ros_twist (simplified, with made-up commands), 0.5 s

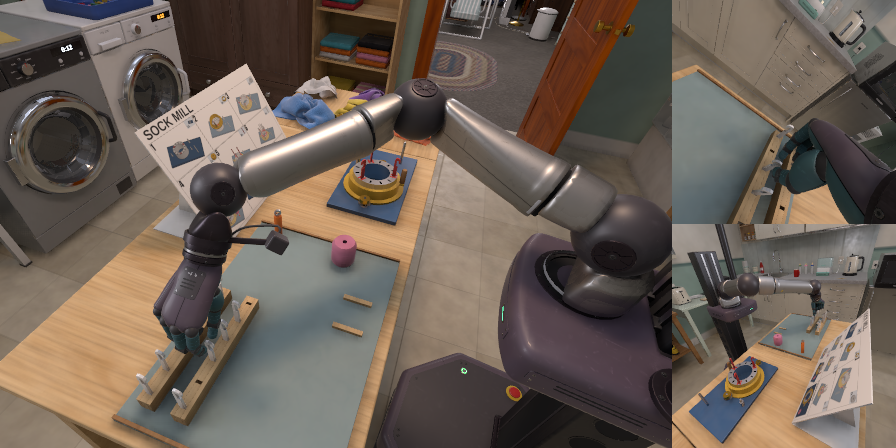R 561 322 99, 0 0 -100, -12 99 0, 5, tips 15 32 125, 15 61 126, 6 44 74, -10 40 66, -21 39 60. Base. Camera 286 516 624, 28 -69 -67, -90 -43 7

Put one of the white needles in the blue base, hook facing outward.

twist: {linear: {x: 0.001, y: 0.000, z: -0.002}, angular: {x: 0.00, y: 0.00, z: 0.00}}
gripper: {position: 0.000}
thumb: {thumb_x: 0.000, thumb_y: 0.019, thumb_z: 0.000}
index: {index_x: 0.002, index_y: -0.019, index_z: 0.001}
middle: {middle_x: 0.000, middle_y: 0.000, middle_z: 0.000}
ring: {ring_x: 0.000, ring_y: 0.000, ring_z: 0.000}
little: {little_x: 0.000, little_y: 0.000, little_z: 0.000}
cmd_vel: {linear: {x: 0.000, y: 0.000}, angular: {z: 0.000}}
